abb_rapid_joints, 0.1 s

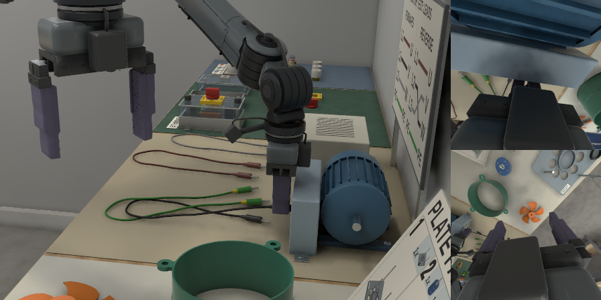R joints -13 -8 13 121 -17 -108 26, 341 -280 301, 0 0 -100, -42 -91 0, 94. L joints 0 4 -21 69 -10 -67 50, 373 142 56, 1 0 -100, 35 -94 0, 11. Torso joints 786. Base. Camera 754 -746 513, -46 82 -35, 87 49 1
T_ROB_R: MoveAbsJ [-12.5,-8.3,13.4,121.4,-16.9,-107.9,26.2], vmax, fine, tool0;
T_ROB_R: g_MoveTo 94.0;
T_ROB_L: MoveAbsJ [0.4,4.1,-21.3,69.1,-9.6,-67.5,50.4], vmax, fine, tool0;
T_ROB_L: g_MoveTo 11.1;
Set_torso [786.4];
Set_base [0.0,0.0,0.0];

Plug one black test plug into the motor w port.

T_ROB_R: MoveAbsJ [-12.6,-8.3,13.5,121.5,-16.9,-107.9,26.2], vmax, fine, tool0;
T_ROB_L: MoveAbsJ [0.3,3.9,-21.0,69.0,-9.8,-67.9,50.4], vmax, fine, tool0;
T_ROB_L: g_MoveTo 23.1;
Set_base [-0.1,0.0,0.0];
